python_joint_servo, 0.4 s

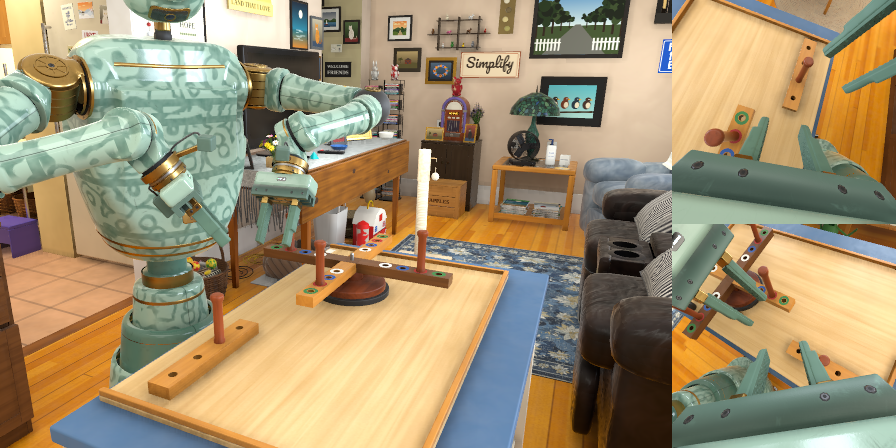R joints 57 52 -56 125 -134 79 -20, 450 -123 974, 29 52 -80, 87 -49 0, 42. L joints 89 29 -96 112 -131 61 9, 459 -17 946, 24 -49 -84, -90 -44 0, 42. Torso joints 326. Base. Camera 1180 -584 1230, -68 68 -27, 71 71 1
right.servo_j([1.001, 0.906, -0.972, 2.187, -2.332, 1.386, -0.344])
right.gripper.move(0.042)
left.servo_j([1.557, 0.499, -1.683, 1.947, -2.280, 1.069, 0.152])
left.gripper.move(0.042)
torso.move(0.326)
base.move(0.000, 0.000, 0.000)

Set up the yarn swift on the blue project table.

right.servo_j([0.847, 1.275, -0.756, 2.327, -1.988, 1.181, -0.454])
left.servo_j([1.516, 0.176, -1.694, 1.599, -2.246, 1.087, 0.095])
